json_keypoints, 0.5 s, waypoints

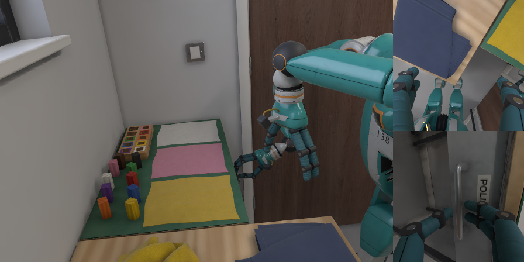R 284 -529 716, 81 -37 -46, 42 -18 89, 18, tips 0 -18 144, 12 18 145, -12 18 145. L 432 -87 1031, 0 0 -100, 0 -100 0, 126, tips 0 75 145, 12 -74 147, -12 -74 147. Base. Camera 885 411 1415, -38 -83 -41, -89 45 -10
{"right": {"points": [187.2, -484.3, 770.9, 276.0, -525.1, 698.8, 292.1, -532.1, 732.6], "thumb": [0.0, -17.5, 143.7], "index": [11.5, 17.7, 145.3], "middle": [-11.5, 17.7, 145.3]}, "left": {"points": [431.8, -86.9, 1151.0, 431.8, -159.9, 1031.0, 431.8, -13.8, 1031.0], "thumb": [0.0, 75.1, 145.4], "index": [11.5, -74.1, 146.5], "middle": [-11.5, -74.1, 146.5]}, "base": [0.0, 0.0, 0.000]}

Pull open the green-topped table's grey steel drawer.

{"right": {"points": [200.4, -490.8, 763.6, 287.1, -530.9, 687.2, 307.2, -539.6, 729.4], "thumb": [0.0, -23.3, 145.5], "index": [11.5, 21.8, 146.6], "middle": [-11.5, 21.7, 146.6]}}
